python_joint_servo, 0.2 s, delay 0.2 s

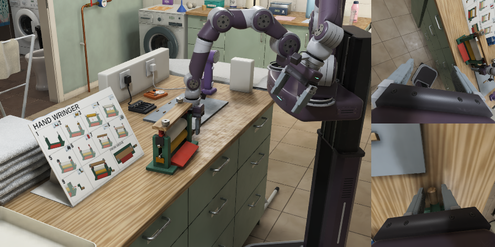R joints -5 49 28 86 1 17 -59, 452 -154 29, 0 0 -100, -89 46 1, 42. L joints 70 -19 17 131 35 51 112, 233 369 359, 44 -8 -89, 36 -90 26, 94. Torso joints 852. Base. Camera 674 1593 836, -10 -91 -40, -99 11 0
right.servo_j([-0.085, 0.848, 0.495, 1.505, 0.019, 0.296, -1.025])
right.gripper.move(0.042)
left.servo_j([1.221, -0.330, 0.300, 2.292, 0.611, 0.888, 1.958])
left.gripper.move(0.094)
torso.move(0.852)
base.move(0.000, 0.000, 0.000)

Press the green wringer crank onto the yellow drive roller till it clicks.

right.servo_j([0.026, 0.611, 0.535, 1.721, 0.023, 0.275, -1.140])
right.gripper.move(0.055)
left.servo_j([1.222, -0.329, 0.300, 2.292, 0.611, 0.888, 1.957])
